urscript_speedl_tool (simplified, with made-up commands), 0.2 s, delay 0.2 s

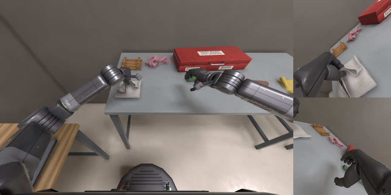R 239 417 449, -9 94 32, -23 -34 91, 60, tips 15 9 124, 21 84 125, 4 84 125, -13 85 122, -28 87 110. L -108 446 494, 2 97 23, -10 23 -97, 0, tips 14 -39 125, 19 -52 126, 4 -52 127, -13 -47 122, -27 -49 109. Base. Head 0 49. Camera 1398, 0 77 64, 100 0 0

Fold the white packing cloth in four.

right: speedl(in_tool([0.000, 0.000, 0.000, 0.00, 0.00, 0.00]), a=5)
right: rq_move(96)
right: set_thumb([0.000, 0.000, 0.000])
right: set_index([0.000, 0.000, 0.000])
right: set_middle([0.000, 0.000, 0.000])
right: set_ring([0.000, 0.000, 0.000])
right: set_little([0.000, 0.000, 0.000])
left: speedl(in_tool([-0.003, -0.059, 0.055, -0.36, -0.01, 0.01]), a=5)
left: rq_move(255)
left: set_thumb([0.000, 0.000, 0.000])
left: set_index([0.000, 0.000, 0.000])
left: set_middle([0.000, 0.000, 0.000])
left: set_ring([0.000, 0.000, 0.000])
left: set_little([0.000, 0.000, 0.000])
set_base([0.000, 0.000, 0.00])
set_head([0.00, 0.00])
